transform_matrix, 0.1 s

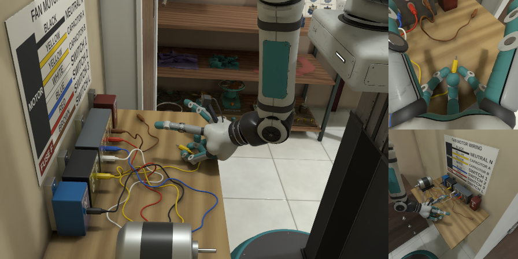R 467 79 16, 72 -39 -57, -69 -29 -66, 89, tips 0 -119 127, 112 -36 129, 11 15 146, 12 -17 93, -16 -3 145. Base. Camera 492 847 556, -4 -85 -53, -100 1 7
matrix: -0.092 -0.689 0.719 0.467 -0.872 -0.293 -0.392 0.079 0.481 -0.663 -0.574 0.016; gripper: 0.089; thumb: 0.000 -0.119 0.127; index: 0.112 -0.036 0.129; middle: 0.011 0.015 0.146; ring: 0.012 -0.017 0.093; little: -0.016 -0.003 0.145
base: 0.000 0.000 0.000

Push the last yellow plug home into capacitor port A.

matrix: -0.180 -0.707 0.683 0.468 -0.855 -0.231 -0.464 0.077 0.486 -0.668 -0.564 0.017; little: -0.023 -0.008 0.147
